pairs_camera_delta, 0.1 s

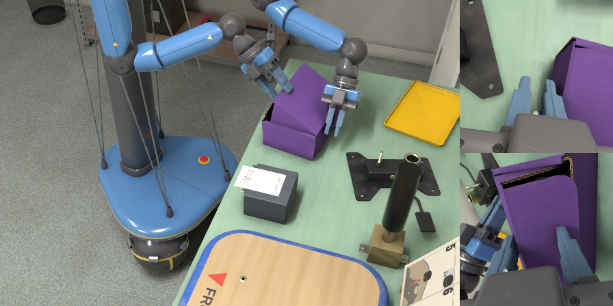R 143 -174 1528, 62 76 22, -62 29 73, 49. L 284 -61 1503, -22 96 16, -91 -26 32, 16. Base. Camera 1049, 0 -73 -68

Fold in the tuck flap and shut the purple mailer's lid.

R: position x=+2 y=+3 z=+2 rotation rx=+1.9 ry=-1.7 rz=+1.7 grip=+8 | L: position x=+0 y=-2 z=-1 rotation rx=+0.2 ry=-0.4 rz=+0.0 grip=+1 | base forward=+0 left=+0 turn_left=+0.0
